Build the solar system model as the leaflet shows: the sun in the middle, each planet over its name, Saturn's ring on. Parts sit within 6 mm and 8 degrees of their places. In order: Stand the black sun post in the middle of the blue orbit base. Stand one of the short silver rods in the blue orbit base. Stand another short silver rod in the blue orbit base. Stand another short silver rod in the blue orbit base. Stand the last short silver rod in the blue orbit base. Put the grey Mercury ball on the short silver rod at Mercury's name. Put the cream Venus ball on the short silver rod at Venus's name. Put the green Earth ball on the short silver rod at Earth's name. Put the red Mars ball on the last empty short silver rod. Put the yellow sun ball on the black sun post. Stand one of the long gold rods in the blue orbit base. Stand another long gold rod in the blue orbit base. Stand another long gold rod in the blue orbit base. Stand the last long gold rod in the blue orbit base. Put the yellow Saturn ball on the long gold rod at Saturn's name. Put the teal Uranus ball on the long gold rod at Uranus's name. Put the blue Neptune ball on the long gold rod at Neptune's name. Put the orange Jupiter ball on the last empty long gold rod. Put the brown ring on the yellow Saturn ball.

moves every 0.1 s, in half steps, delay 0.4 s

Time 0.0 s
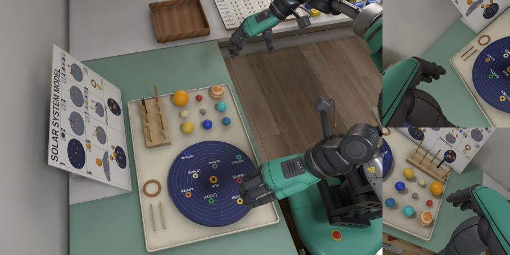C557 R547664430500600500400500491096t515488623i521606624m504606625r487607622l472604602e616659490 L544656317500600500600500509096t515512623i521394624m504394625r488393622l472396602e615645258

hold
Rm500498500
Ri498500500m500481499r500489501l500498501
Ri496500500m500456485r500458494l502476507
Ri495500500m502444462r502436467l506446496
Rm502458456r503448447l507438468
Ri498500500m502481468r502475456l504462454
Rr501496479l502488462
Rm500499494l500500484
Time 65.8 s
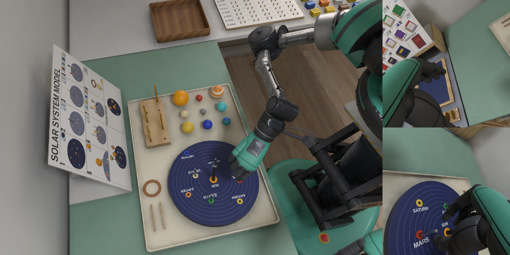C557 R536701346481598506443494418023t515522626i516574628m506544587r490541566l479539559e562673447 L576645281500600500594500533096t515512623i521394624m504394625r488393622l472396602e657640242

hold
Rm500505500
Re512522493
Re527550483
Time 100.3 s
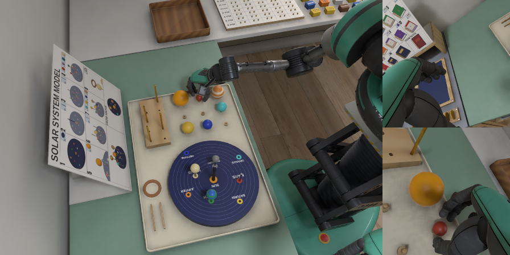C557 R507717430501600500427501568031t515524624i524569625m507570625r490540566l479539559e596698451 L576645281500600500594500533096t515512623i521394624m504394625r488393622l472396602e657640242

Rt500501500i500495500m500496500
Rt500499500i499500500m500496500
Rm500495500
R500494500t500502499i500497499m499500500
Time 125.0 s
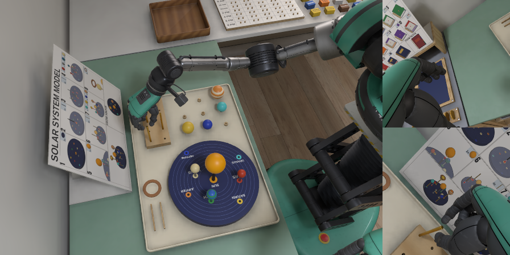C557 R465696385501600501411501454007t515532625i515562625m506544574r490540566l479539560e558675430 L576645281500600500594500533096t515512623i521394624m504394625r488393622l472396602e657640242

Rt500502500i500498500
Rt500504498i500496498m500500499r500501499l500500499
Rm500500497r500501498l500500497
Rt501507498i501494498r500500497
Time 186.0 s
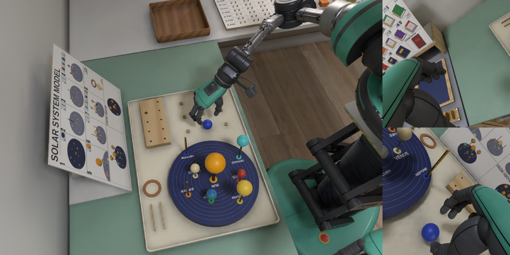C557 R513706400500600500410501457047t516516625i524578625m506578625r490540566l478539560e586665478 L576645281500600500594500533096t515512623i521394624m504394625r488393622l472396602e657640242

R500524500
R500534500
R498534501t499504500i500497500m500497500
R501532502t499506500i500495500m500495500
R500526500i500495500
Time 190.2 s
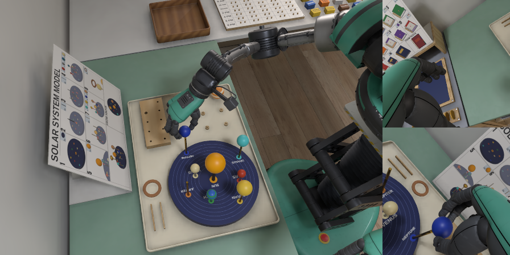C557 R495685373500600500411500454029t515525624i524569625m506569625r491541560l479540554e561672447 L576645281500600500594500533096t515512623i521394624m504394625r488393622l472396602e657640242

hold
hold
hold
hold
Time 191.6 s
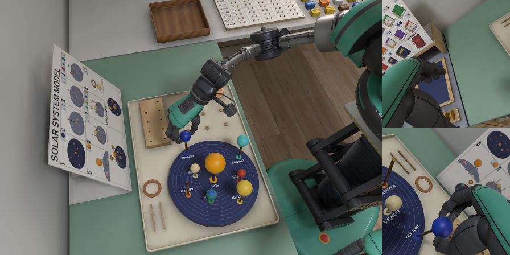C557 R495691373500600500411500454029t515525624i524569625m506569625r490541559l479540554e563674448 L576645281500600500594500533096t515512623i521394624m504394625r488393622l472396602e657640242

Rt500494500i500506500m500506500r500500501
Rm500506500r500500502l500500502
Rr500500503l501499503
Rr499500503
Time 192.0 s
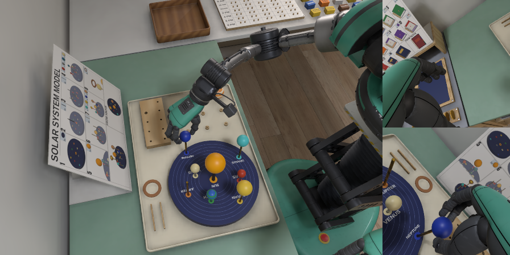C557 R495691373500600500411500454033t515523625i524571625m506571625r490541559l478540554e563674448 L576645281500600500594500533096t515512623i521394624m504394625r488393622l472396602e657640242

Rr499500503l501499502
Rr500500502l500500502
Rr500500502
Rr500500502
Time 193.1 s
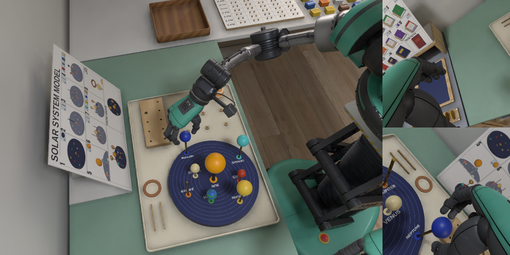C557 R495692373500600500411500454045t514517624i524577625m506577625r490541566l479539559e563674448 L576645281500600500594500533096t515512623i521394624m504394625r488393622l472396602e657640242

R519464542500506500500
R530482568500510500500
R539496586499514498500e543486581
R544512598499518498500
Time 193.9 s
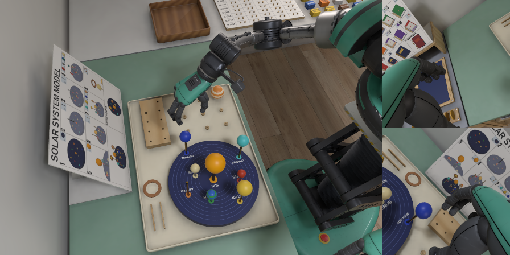C557 R501679385500600500409499459062t515509625i524585625m506585625r490541566l479539559e566669458 L576645280500600500594500533096t515512623i521394624m504394625r488393622l472396602e657640242

R532526563502512499500e565464549
R527526551499510498500e561528519
R530534559501512497500e570570504
R533542576502514499500e590582494
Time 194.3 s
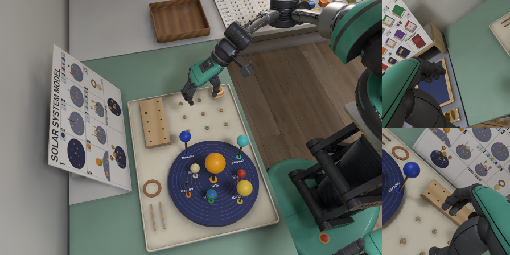C557 R510685405500600499404500472062t515509625i524585625m506585625r490541566l479539559e582661478 L576645281500600500595500533096t515512623i521394624m504394625r488393622l472396602e657640242

R537550583502514499500e600576490
R535552575502512499500
R526546554502508499500
R515536533502506499500
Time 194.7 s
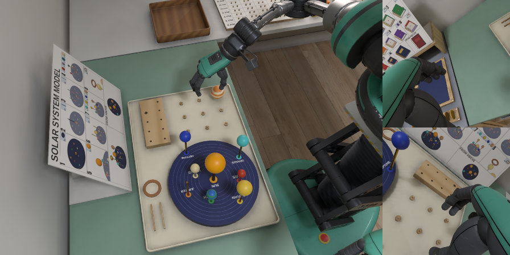C557 R516690417500600499402500480062t515509625i524585625m506585625r490541566l479539559e596662484 L576645280500600500594500533096t515512623i521394624m504394625r488393622l472396602e657640242

R508526516
hold
R501504502
hold
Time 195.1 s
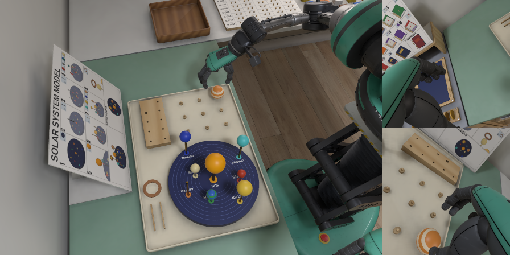C557 R523700431500600499401500488062t515509625i524585625m506585625r490541566l479539559e614674482 L577645281500600500595500533096t515512623i521394624m504394625r488393622l472396602e656640242

hold
R500514500
R500528500
R503540501
R500540500t500504500i500497500m500497500
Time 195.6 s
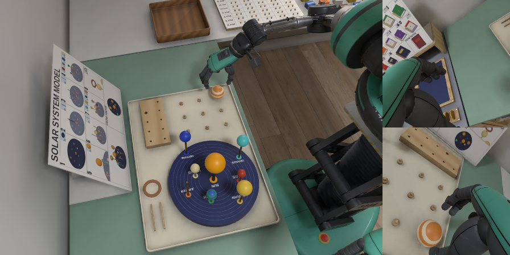C557 R524703433500600500401500489062t515509625i524585625m506585625r490541566l479539559e617675481 L576645281500600500594500533096t515512623i521394624m504394625r488393622l472396602e656640242

R500538500t500506500i500494500m500495500
R500532500t500506500m500495500
R502520499t500505500i500495500m500495500
Rt500504500i500495500m500495500
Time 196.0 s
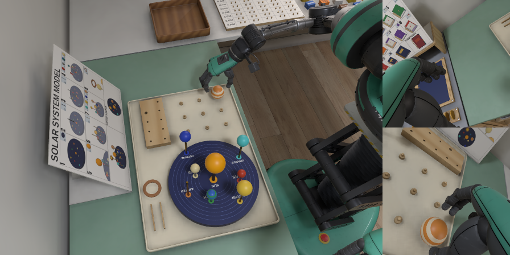C557 R524709434500600500401500489062t515509625i524585625m506585625r490541566l479539559e618676481 L576645281500600500594500533096t515512623i521394624m504394625r488393622l472396602e656640242

R500500500t500504500i500495500m500495500
Rt500504500i500495500m500495500
Rt500499500i499500500m500495500
Rt500503500i499499500m500499500
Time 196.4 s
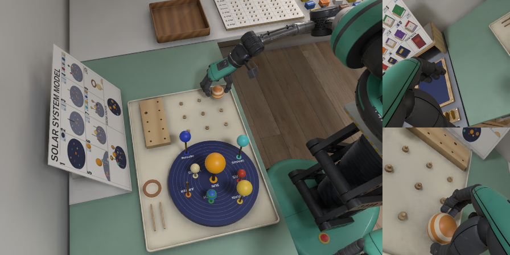C557 R524714434500600500401500489049t515515625i524579625m506579625r490541566l479539559e620678480 L576645281500600500594500533096t515512623i521394624m504394625r488393622l472396602e656640242

Rt501507499i499498500m500498499r500500498l500501498
R500494500m500499499r500500497l501500497
R500486500t500507499i500496500m500497499l501500497
R500478500m500496499r500500497l501501498
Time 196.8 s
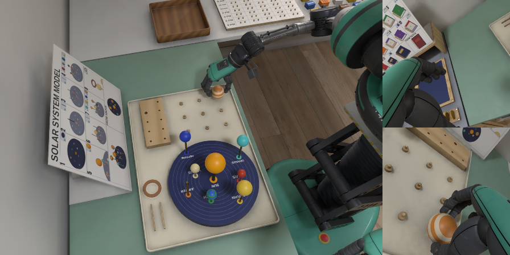C557 R524714434500600500401500489045t515515625i524576625m506574626r490541566l479539559e620678480 L576645281500600500594500533096t515512623i521394624m504394625r488393622l472396602e656640242

R501472497r500500497l500501498
R497464488500498500500
R492456472
R486450450500494500500r500501498l500501499e439474512
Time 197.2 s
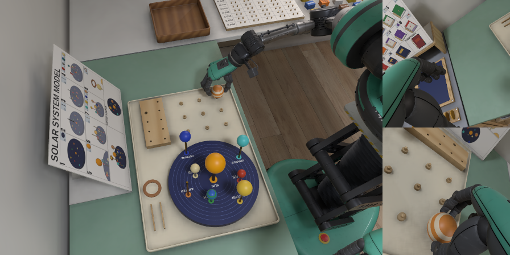C557 R524713434500600500401500489044t515517624i524576626m506575625r490541563l479539556e620677480 L576645281500600500594500533096t515512623i521394624m504394625r488393622l472396602e656640242

R479446428499492498500
R475446414500488500500
R475448405500486500500
R475454410500486500500
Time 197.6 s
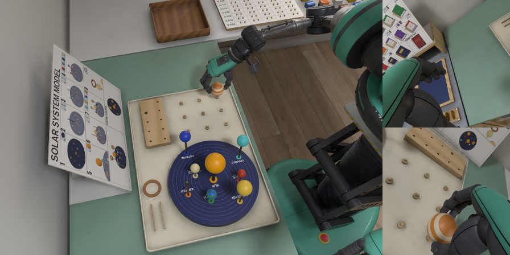C557 R523705430500600500401500488043t515517624i524575626m506575625r490541560l479540555e616676481 L576645281500600500594500533096t515512623i521394624m504394625r488393622l472396602e656640242

R477460420498488501500e416488467
R479464424497488499500e430532447
R477466413497486499500e429550426
R473462404498484501500
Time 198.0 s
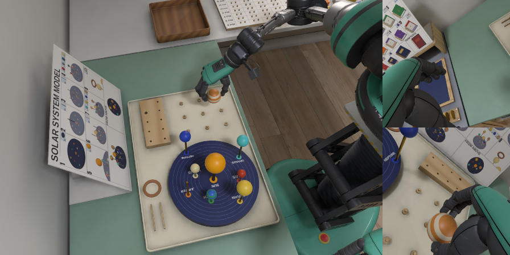C557 R518695412500600501402500479043t515517624i524575626m506575625r490542559l478541554e597666483 L576645281500600500594500533096t515512623i521394624m504394625r488393622l472396602e657640242

R471460396498482501500
R472462393498482501500
R472464393500482500500
R473466395501482502500
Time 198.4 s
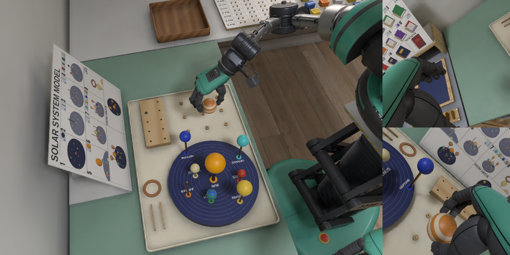C557 R513688396501600500404501471043t515517624i524575626m506575625r490542559l478541554e581668473 L576645281500600500595500533096t515512623i521394624m504394625r488393622l472396602e656640242

R473466395499482503500
R472468393498484501500
R470472394498486501500
R470478394498488501500
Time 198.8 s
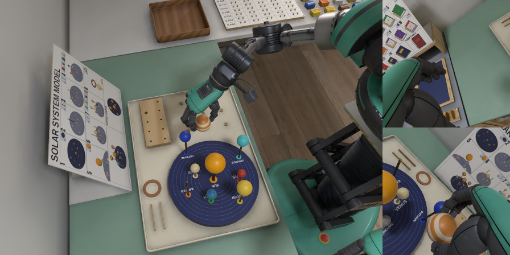C557 R507681375501600501409502459043t515517624i524575626m506575625r490542559l478541554e565673454 L576645281500600500594500533096t515512623i521394624m504394625r488393622l472396602e657640242

R473484404498490501500
R477492418498490501500
R484502439
R489512462
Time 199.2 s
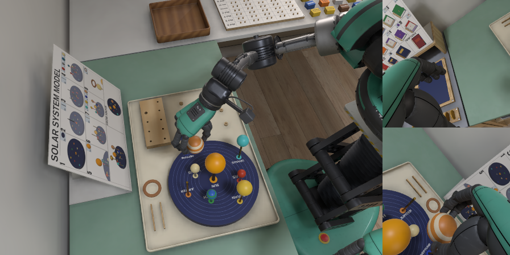C557 R501675354501600501414502449043t515517624i524575626m506575625r490542559l478541554e555669434 L576645281500600500594500533096t515512623i521394624m504394625r488393622l472396602e657640242

R494512483497500502500
hold
hold
hold
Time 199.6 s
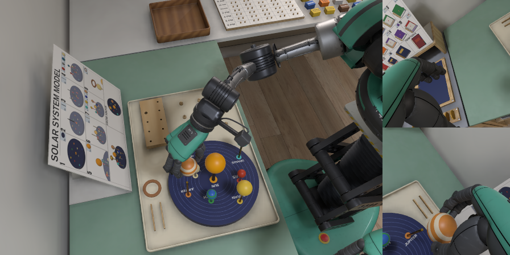C557 R497674338501600501417502445043t515517624i524575626m506575625r490542559l478541554e551665419 L576645280500600500594500533096t515512623i521394624m504394625r488393622l472396602e657640242

R500500500
R500504500
R500514500
R500528500
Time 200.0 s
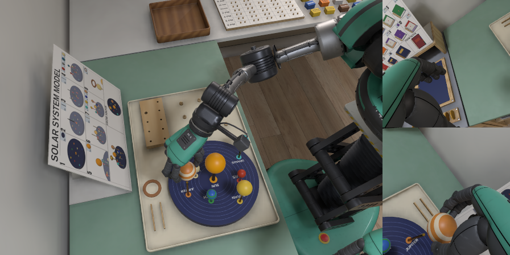C557 R496675337500600500417500445043t515517624i524575626m506575625r490542559l478541554e552665417 L576645281500600500594500533096t515512623i521394624m504394625r488393622l472396602e657640242

R500538500
R500542500
R500538500t502506499i499496499
R501528502
R501518502
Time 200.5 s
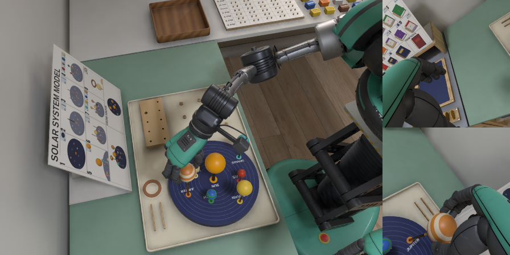C557 R496678337500600500417500445043t515517624i524575626m506575625r490542559l478541554e552667418 L576645281500600500594500533096t515512623i521394624m504394625r488393622l472396602e657640242

R500512500
R500508500
R500508500t499507500m500498500
hold
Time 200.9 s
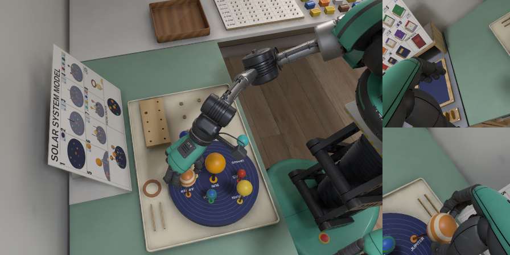C557 R496685337500600500417500445043t516517624i523575625m506574625r490542559l478541554e554670419 L576645281500600500594500533096t515512623i521394624m504394625r488393622l472396602e657640242

hold
hold
R502504499
R502508499
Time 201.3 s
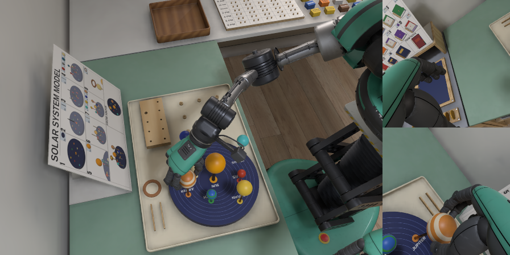C557 R496688337500600500417500445044t516516624i523575625m506574625r490542559l478541554e555671419 L576645281500600500594500533096t515512623i521394624m504394625r488393622l472396602e657640242

R502510499
Rt500505499i500497499
Rt500502500i500499500m500499500
Rt500499500i500501500m500501500
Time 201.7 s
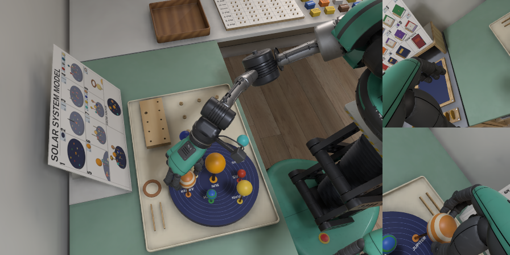C557 R496688337500600500417500445044t515517625i523575625m506575626r490542559l478541554e555671419 L576645281500600500594500533096t515512623i521394624m504394625r488393622l472396602e657640242

Rt500499500i500502500m500502500
Rt500498500i500502500m500502500
Rt500497500i500503500m500503500
Rt500495500i500505500m500507500r500500501l500500501
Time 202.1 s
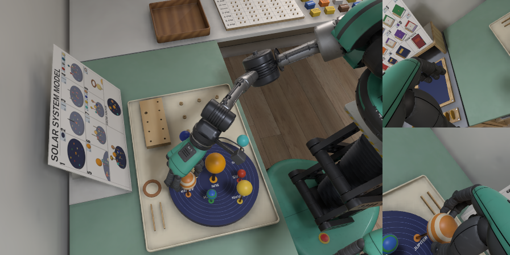C557 R496690337500600500417500445044t515516625i523575625m506575626r490542559l478541554e555672420 L576645281500600500594500533096t515512623i521394624m504394625r488393622l472396602e657640242

Rt500494500i500506500m500508500r500499503l500499503
Ri500505500r500499505l501498503
Rt500498499r500499505l501498503
Rm500500499r500499503l501499503
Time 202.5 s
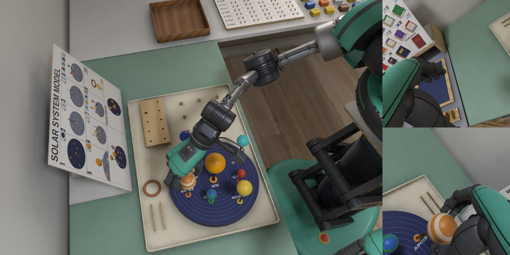C557 R496689337500600500417500445049t515514625i524578625m506577626r490542559l478541554e555672420 L576645281500600500594500533096t515512623i521394624m504394625r488393622l472396602e657640242

Rr500500502l500500502
hold
Rl500500501
hold
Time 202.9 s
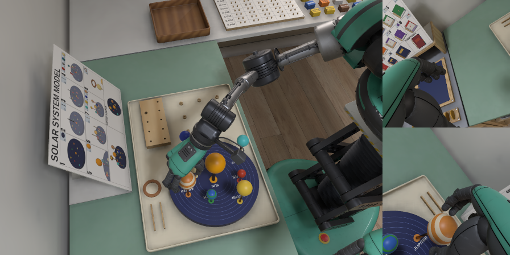C557 R496689337500600500417500445061t515509625i524584625m506585626r490540564l479539557e555672420 L576645281500600500594500533096t515512623i521394624m504394625r488393622l472396602e657640242

hold
R500488500
R500476500
R500460500
R500456500
R500458500
R500472500
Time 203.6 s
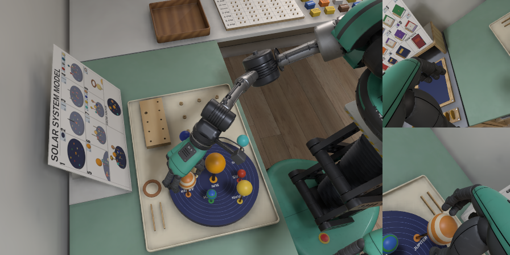C557 R496689337500600500417500445061t515509624i524584625m506584625r490540566l479539560e555672419 L576645281500600500594500533096t515512623i521394624m504394625r488393622l472396602e657640242

R500484500
hold
hold
hold
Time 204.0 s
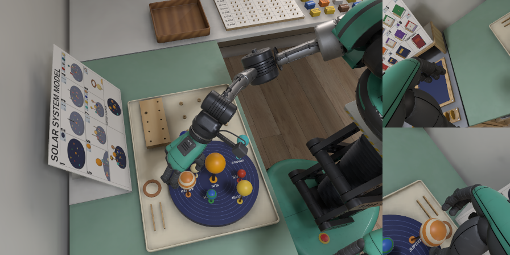C557 R496681337500600500417500445061t515509624i524584625m506584625r490540566l479539560e553668418 L576645281500600500594500533096t515512623i521394624m504394625r488393622l472396602e657640242

Ri500501500m500499500
Rt500495501i498507501m499489497
Rt500488501i495514501m499468479
Rt500482500i494517499m500463461
Rt501484498i494514497m501474457
Rm501490471
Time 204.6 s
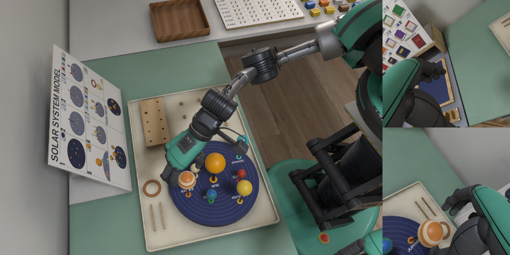C557 R496679336500600500417500445061t515509624i524584625m506584625r490540566l479539560e553667418 L576645281500600500594500533096t515512623i521394624m504394625r487393622l472396602e657640242

hold
Rm500499495
hold
hold
